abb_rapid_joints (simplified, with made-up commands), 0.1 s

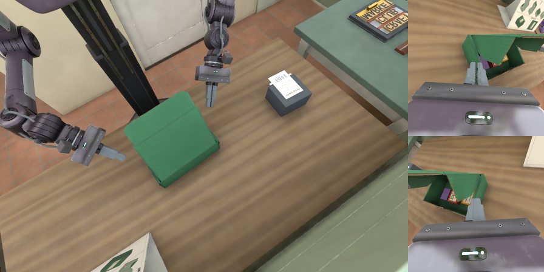R joints -22 1 18 109 -57 -33 26, 432 -170 144, 59 48 -64, 39 -87 -29, 0. L joints 57 66 -117 105 14 -4 90, 437 172 126, 54 -57 -62, -41 -82 40, 3. Torso joints 902. Base. Camera 783 -28 732, -38 17 -91, 58 81 -9
T_ROB_R: MoveAbsJ [-21.5,1.0,17.8,108.6,-57.5,-32.9,25.8], v10, fine, tool0;
T_ROB_R: g_MoveTo 0.0;
T_ROB_L: MoveAbsJ [57.0,65.7,-117.4,105.4,14.4,-3.7,90.2], v10, fine, tool0;
T_ROB_L: g_MoveTo 3.1;
Set_torso [901.8];
Set_base [0.0,0.0,0.0];

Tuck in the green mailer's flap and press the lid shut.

T_ROB_R: MoveAbsJ [-24.0,1.7,13.2,122.7,-48.5,-49.2,22.6], v600, fine, tool0;
T_ROB_R: g_MoveTo 40.0;
T_ROB_L: MoveAbsJ [64.1,68.7,-115.6,103.8,0.6,1.5,93.1], v300, fine, tool0;
T_ROB_L: g_MoveTo 43.1;
Set_base [0.1,0.0,0.0];
